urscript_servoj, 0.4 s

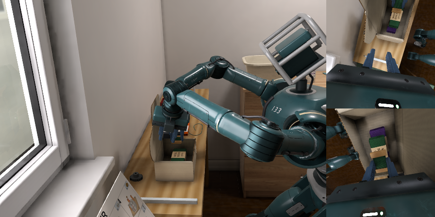R joints 117 13 -110 78 -61 84 -31, 492 -30 923, 0 0 -100, 100 1 0, 31. L joints 124 53 -102 96 -60 75 -47, 496 191 1022, 24 -42 -88, -97 -6 -23, 32. Torso joints 247. Base. Camera 324 1243 1484, 16 -93 -32, -99 -14 -7
servoj([2.0457, 0.2207, -1.9184, 1.3689, -1.0661, 1.4598, -0.5427]) # right
rq_move(184) # right
servoj([2.1584, 0.9167, -1.7849, 1.6672, -1.0428, 1.3125, -0.8146]) # left
rq_move(180) # left
set_torso([0.247])
set_base([0.000, 0.000, 0.0000])

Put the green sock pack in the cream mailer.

servoj([2.0472, 0.2225, -1.9179, 1.3727, -1.0669, 1.4584, -0.5408]) # right
rq_move(204) # right
servoj([2.0380, 0.5671, -1.7537, 1.1118, -0.8843, 1.5455, -0.9796]) # left
